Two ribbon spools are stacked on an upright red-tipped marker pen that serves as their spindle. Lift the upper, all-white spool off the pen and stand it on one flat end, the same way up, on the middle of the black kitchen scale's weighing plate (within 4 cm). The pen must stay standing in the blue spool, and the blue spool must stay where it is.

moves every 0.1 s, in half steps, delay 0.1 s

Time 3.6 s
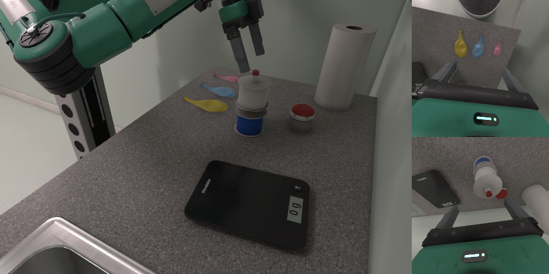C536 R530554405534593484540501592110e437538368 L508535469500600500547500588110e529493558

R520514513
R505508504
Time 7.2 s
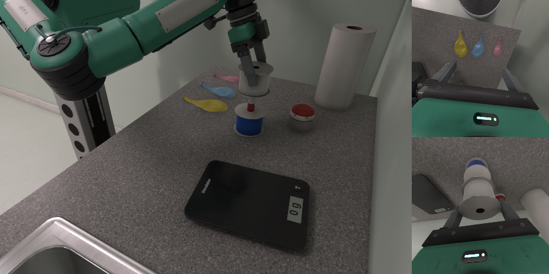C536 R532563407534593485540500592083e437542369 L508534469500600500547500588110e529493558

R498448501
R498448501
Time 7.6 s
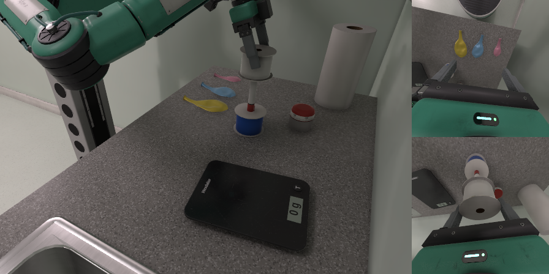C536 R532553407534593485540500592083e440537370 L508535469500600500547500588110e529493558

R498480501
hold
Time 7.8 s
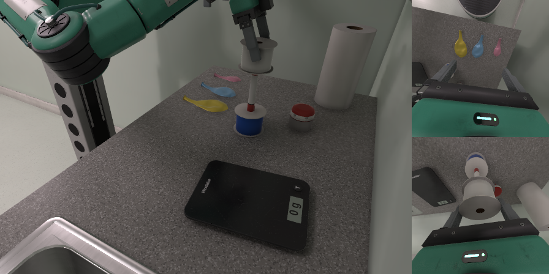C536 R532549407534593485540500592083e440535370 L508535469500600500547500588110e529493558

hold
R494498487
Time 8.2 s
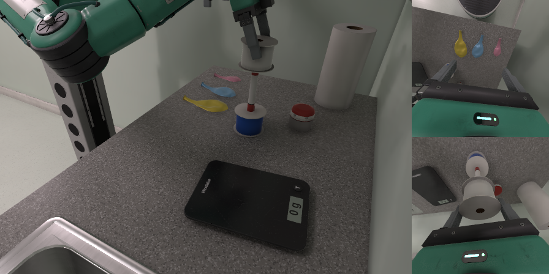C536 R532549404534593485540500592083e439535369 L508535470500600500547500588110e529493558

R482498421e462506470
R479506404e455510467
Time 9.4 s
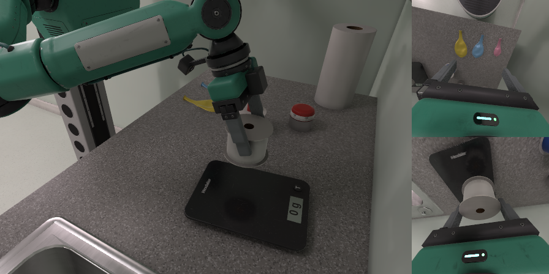C536 R521573346534593485539500592083e411544353 L508534469500600500547500588110e529493558

R492578465
R496566486
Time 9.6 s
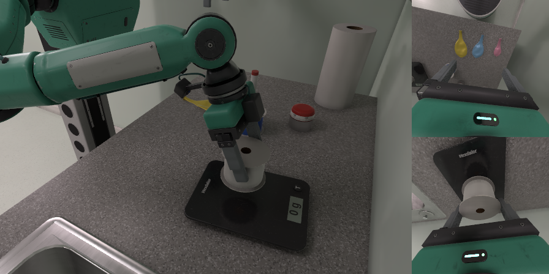C536 R520582341534593485539500592083e409546353 L508535469500600500547500588110e529493558

R496546498e501528509
R498528504
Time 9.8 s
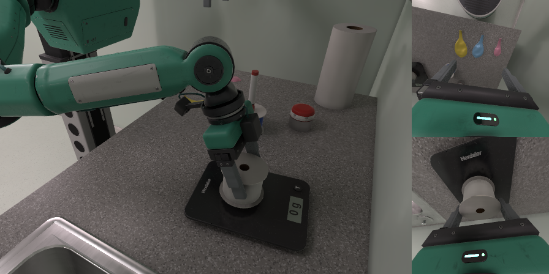C536 R520586341534593485539500592083e408548353 L508535469500600500547500588110e529493558

R499518506
R499508503
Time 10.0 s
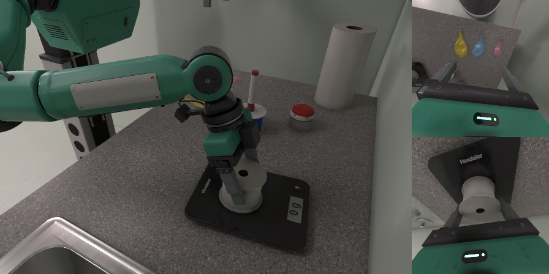C536 R520589341535593485539500592083e408550354 L508534469500600500547500588110e529493558

hold
hold
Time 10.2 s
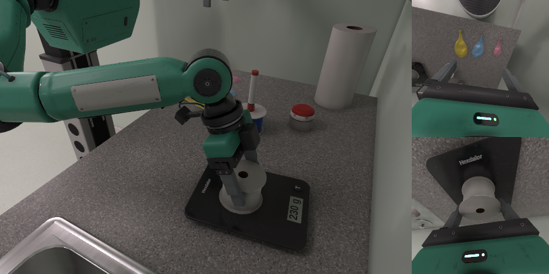C536 R520590341535593485539500592083e408551354 L508534469500600500547500588110e529493558

hold
R498500501500500500527
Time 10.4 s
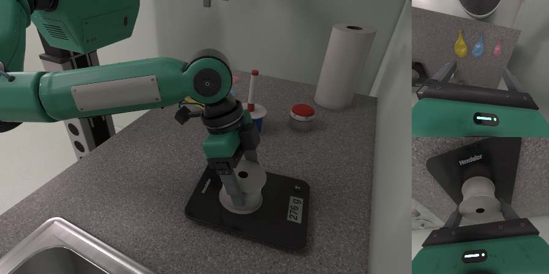C536 R520590341535593485539500592083e408551354 L508534469500600500547500588110e529493558

hold
hold
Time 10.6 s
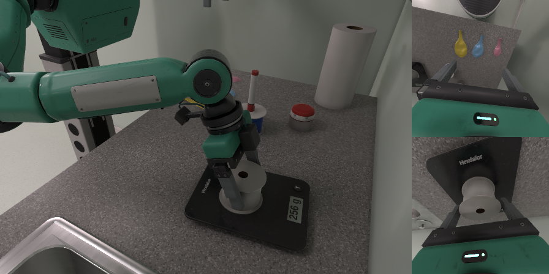C536 R520590341535592485539500592106e408551354 L508535469500600500547500588110e529493558

hold
R496488505
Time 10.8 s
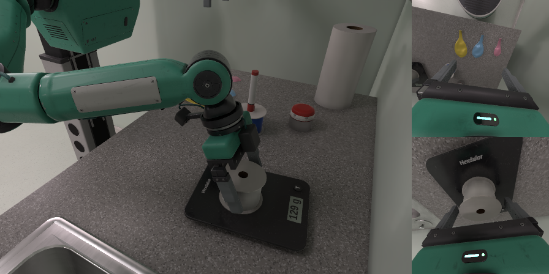C536 R520590341535593485539500592110e408551354 L508535469500600501547500588110e529493558

R490474507
R482452509
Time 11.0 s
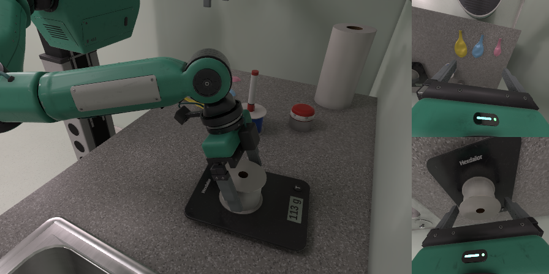C536 R520588341535593485539500592110e407550353 L508535469500600500547500588110e529493558

R474428515
R468410516
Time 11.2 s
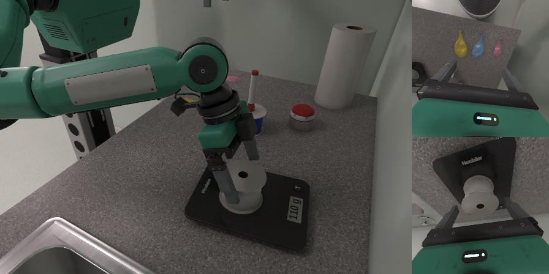C536 R517582342535592485539500592110e405548352 L508535469500600501547500588110e529493558

R466404517
R469418515
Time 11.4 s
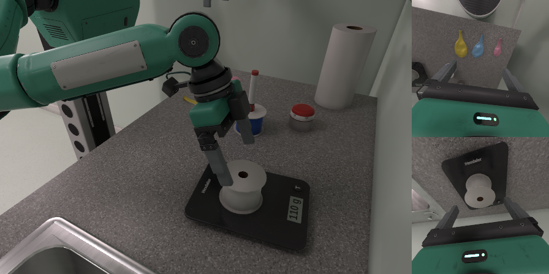C536 R514574343535592485539500592110e404546351 L508534469500600500547500588110e529493558

R477440512
R485464507
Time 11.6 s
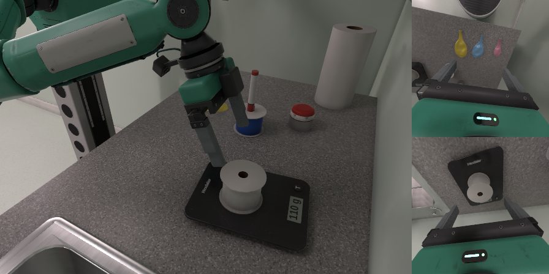C536 R511565345535592485539500592110e402541349 L508534469500600500547500588110e529493558

hold
hold
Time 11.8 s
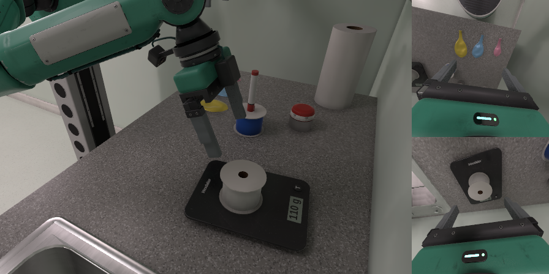C536 R510563345535592485539500592110e401541349 L508534469500600500547500588110e529493558

R499498503
hold
hold
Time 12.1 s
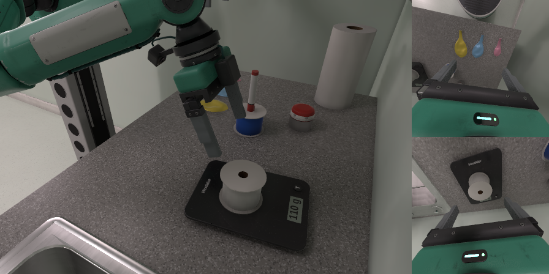C536 R510563345535593485540500592110e401541349 L508535469500600500547500588110e529493558

hold
R500498504
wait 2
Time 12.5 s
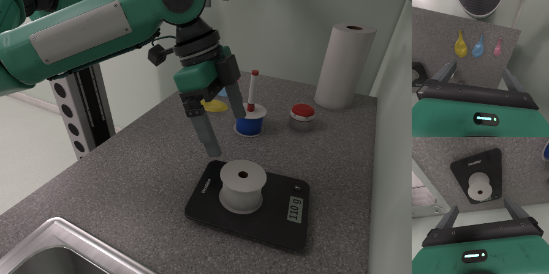C536 R510564345535593485539500592110e402541349 L508535469500600500547500588110e529493558

hold
hold
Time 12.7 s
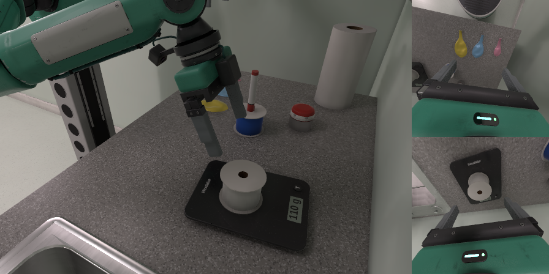C536 R511564345535593485539500592110e402541349 L508535469500600500547500588110e529493558

hold
hold
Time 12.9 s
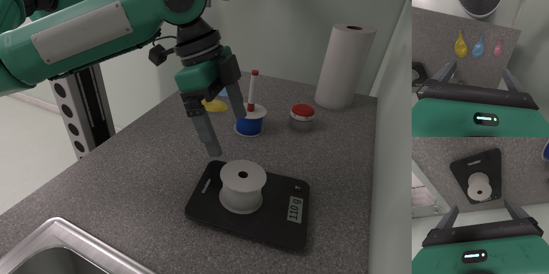C536 R511564345535593485539500592110e402541349 L508535469500600500547500588110e529493558

hold
hold
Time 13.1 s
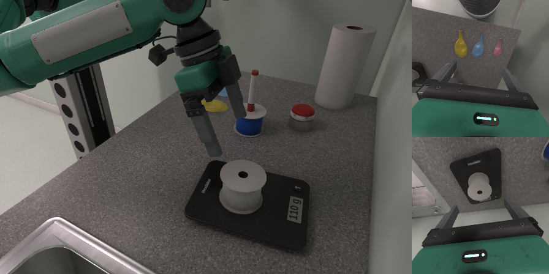C536 R511564345535593485539500592110e402541349 L508535469500600500547500588110e529493558

hold
hold
